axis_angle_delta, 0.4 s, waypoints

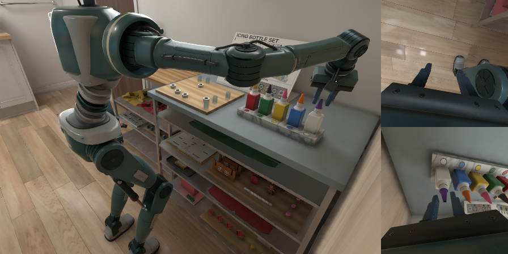R 472 -644 1008, 35 15 -92, -39 92 1, 29. L 144 290 462, -1 0 -100, -1 -100 0, 61. Base. Camera -311 -790 1309, 61 59 -53, 70 -71 1

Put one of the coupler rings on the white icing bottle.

right position: -1.4 2.8 3.0; rotation: -0.11 0.21 0.97 8.3
left position: 0.0 0.0 0.0; rotation: 0.27 -0.77 0.58 0.9
base: 0.0 0.0 0.0
